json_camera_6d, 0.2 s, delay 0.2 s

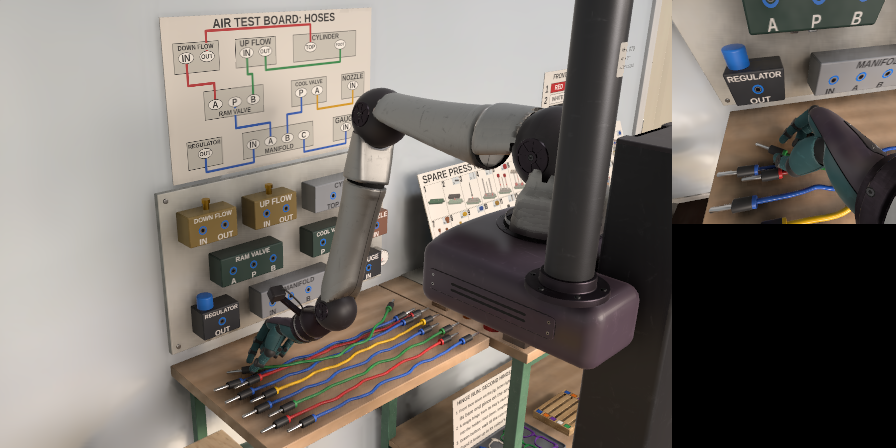R -164 272 1358, -60 79 12, -26 -34 91, 8, tips 14 30 125, 16 63 125, 7 44 74, -10 40 66, -21 39 59. Base. Camera 1604, 0 -94 -35
{"arm": {"position": [-0.164, 0.272, 1.358], "rotation": [-0.761, -0.508, -0.404, -0.258, -0.335, 0.906], "gripper": 0.008, "thumb": [0.014, 0.030, 0.125], "index": [0.016, 0.063, 0.125], "middle": [0.007, 0.044, 0.074], "ring": [-0.010, 0.040, 0.066], "little": [-0.021, 0.039, 0.059]}, "base": [0.000, 0.000, 0.000]}

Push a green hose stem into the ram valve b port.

{"arm": {"position": [-0.164, 0.278, 1.365], "rotation": [-0.760, -0.508, -0.405, -0.258, -0.336, 0.906], "gripper": 0.008, "thumb": [0.015, 0.030, 0.124], "index": [0.016, 0.063, 0.125], "middle": [0.006, 0.043, 0.074], "ring": [-0.010, 0.040, 0.066], "little": [-0.021, 0.039, 0.058]}, "base": [0.000, 0.000, 0.000]}
